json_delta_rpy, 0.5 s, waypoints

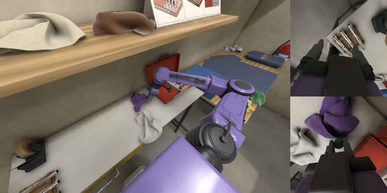R 444 -349 47, 19 19 -96, 71 -71 0, 30. L 319 380 121, -1 0 -100, 64 -77 0, 94. Base. Head -38 48. Camera 113 -49 556, 53 -41 -74, -62 -79 0

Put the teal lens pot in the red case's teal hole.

{"right": {"position": {"x": -4.2, "y": -52.2, "z": 68.5}, "rotation": {"roll": 0.4, "pitch": 0.2, "yaw": -9.2}, "grip": 0.01}, "left": {"position": {"x": -0.5, "y": 0.2, "z": 0.1}}}
